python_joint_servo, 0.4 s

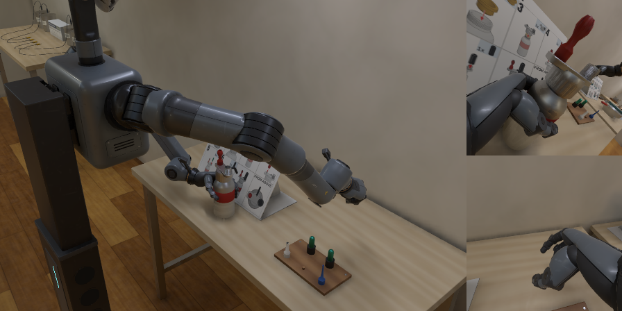R joints 56 82 -100 83 19 2 133, 624 -420 205, 19 53 -82, 87 -49 -12, 32, tips 17 13 123, 26 79 125, 6 44 75, -13 40 67. L joints 48 36 -106 68 -110 -40 -102, 446 -45 94, -10 -95 -29, -99 10 0, 64, tips 17 -5 123, 27 -86 125, 6 -86 125, -16 -90 121. Torso joints 812. Base. Camera -368 -1128 1010, 54 69 -49, 78 -62 -1
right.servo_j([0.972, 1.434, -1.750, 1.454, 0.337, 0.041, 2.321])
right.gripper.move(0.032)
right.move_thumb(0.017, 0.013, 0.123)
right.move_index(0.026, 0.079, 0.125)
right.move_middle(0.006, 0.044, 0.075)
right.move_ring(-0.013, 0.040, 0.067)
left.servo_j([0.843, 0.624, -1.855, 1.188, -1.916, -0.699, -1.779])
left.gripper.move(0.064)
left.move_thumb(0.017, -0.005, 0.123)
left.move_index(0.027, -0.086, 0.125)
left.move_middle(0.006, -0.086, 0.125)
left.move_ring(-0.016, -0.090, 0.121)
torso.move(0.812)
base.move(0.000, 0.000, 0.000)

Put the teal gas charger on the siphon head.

right.servo_j([0.526, 1.342, -1.444, 1.107, 0.486, 0.509, 2.125])
right.gripper.move(0.031)
right.move_thumb(0.017, 0.014, 0.123)
right.move_middle(0.006, 0.043, 0.075)
left.servo_j([0.846, 0.623, -1.857, 1.188, -1.916, -0.696, -1.775])
left.gripper.move(0.050)
left.move_thumb(0.018, -0.033, 0.121)
left.move_index(0.029, -0.076, 0.125)
left.move_middle(0.004, -0.074, 0.123)
left.move_ring(-0.020, -0.084, 0.121)
